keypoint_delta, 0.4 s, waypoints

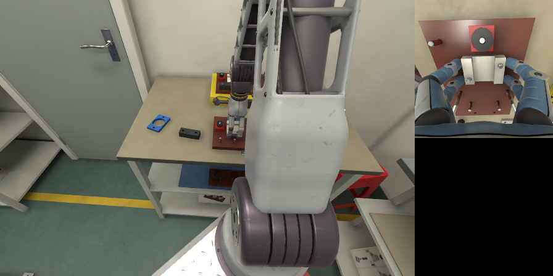R 110 508 524, 0 100 1, 7 -1 100, 76, tips 18 -46 147, 18 46 147, -18 46 147, -18 -46 147. Base. Camera 543, 0 74 67, 100 0 0

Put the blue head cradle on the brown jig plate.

R497471500500501495498500506t500497500i500503500m500503500r500497500 B500500500
